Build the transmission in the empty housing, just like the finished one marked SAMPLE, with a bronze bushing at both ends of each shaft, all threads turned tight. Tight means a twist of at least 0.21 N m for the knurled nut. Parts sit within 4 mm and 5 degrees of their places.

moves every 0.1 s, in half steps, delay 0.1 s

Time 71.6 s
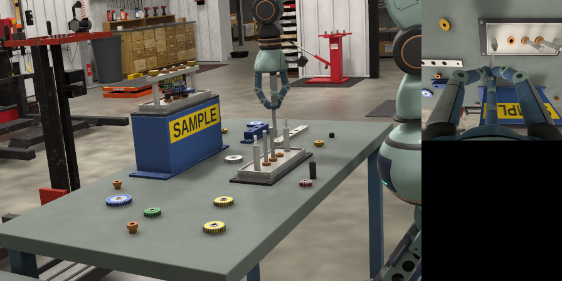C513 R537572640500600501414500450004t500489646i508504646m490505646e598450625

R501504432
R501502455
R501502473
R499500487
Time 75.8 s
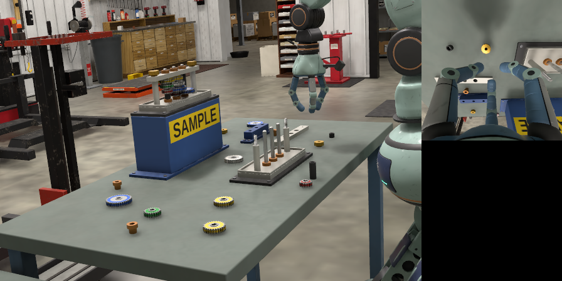C513 R569581669499600498414498450034t500475647i522512646m478512647e601449632

R565548585
R552546569
R540542552
R525534531
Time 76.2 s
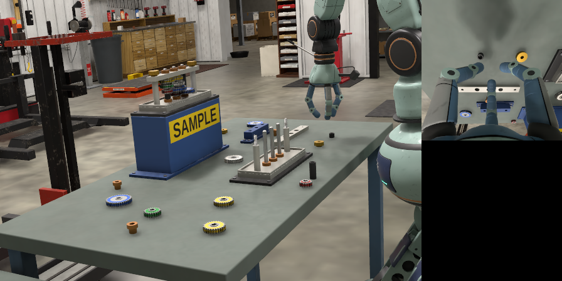C513 R581591686499600499413499450034t500475647i522512646m478512647e597454647

R513524516
R505512505
hold
hold
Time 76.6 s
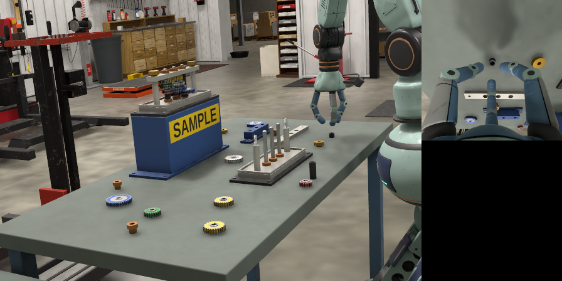C513 R583595689499600500413499450034t500475647i522512646m478512647e596456651

hold
R500502500
hold
hold
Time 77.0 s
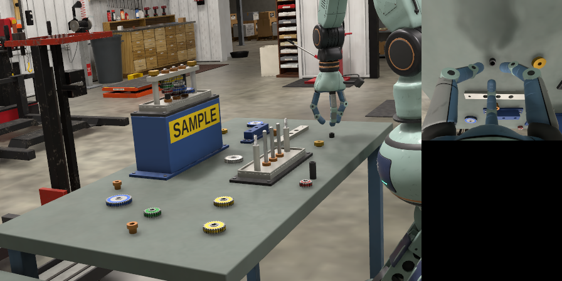C513 R583595689500600500413500450034t500475647i522512646m478512647e596456651

hold
R501520496t500505500i497498501m505498500
R503540495
R503542497t500505500i496498500m505497500
R502534499t500505500i495497500m505497500
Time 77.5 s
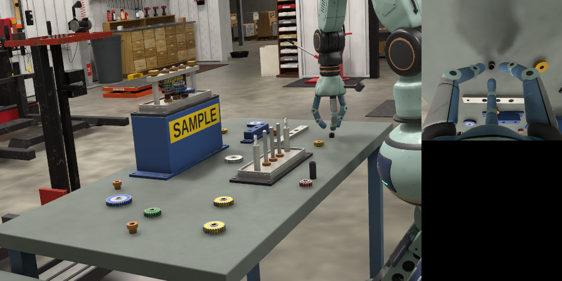C513 R584601688500600500413500450027t500479647i520511647m482511647e592459656

R500522500t500505500i495497500m505497500
R500512500t500505500i495498500m505497500
R500506500t500505500i495497500m505497500
Rt500505500i495497500m505497500
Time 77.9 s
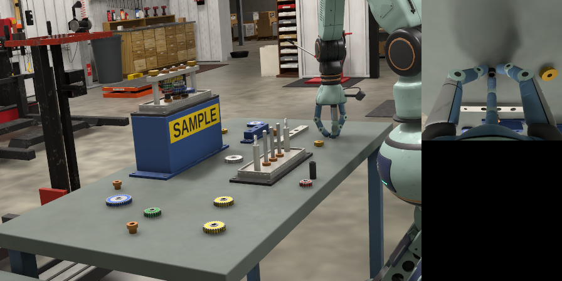C513 R584605688500600500413500450015t500485647i515508647m487507647e591461659

R500502500t500501500i495497500m501499500
Rt500506497i492496496m508495495
Rt500512493i485492490m516491489
R500504502500500498500t500517490i480489486m521488485
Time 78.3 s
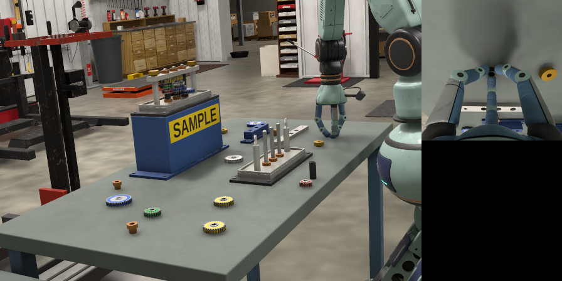C513 R584605688499600500413499450011t500486647i512507647m489506647e591461659

hold
R498500500t500515492m520488487
R498492500m519488487
R499482498
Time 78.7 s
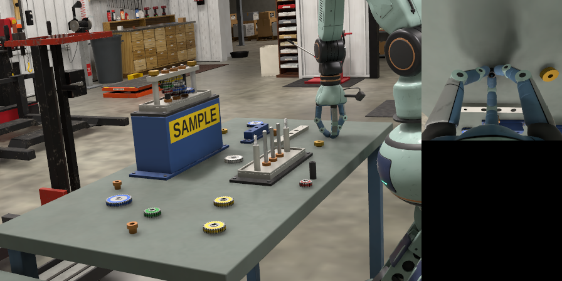C513 R584605688500600500413500450009t500488646i512507646m490507646e591461658

R491468487
R480458472
R464450454
R452446438
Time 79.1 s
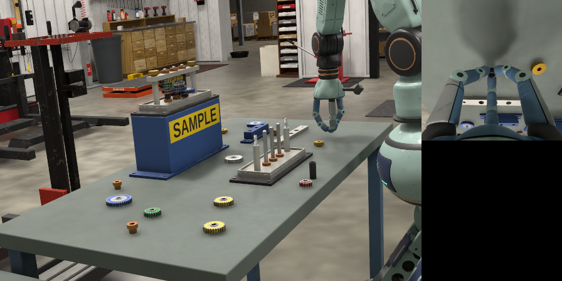C513 R581597684500600501413501450009t500488646i512507646m489506646e594455647

R443446425
R437448416498500501500
R434454411
R431458408
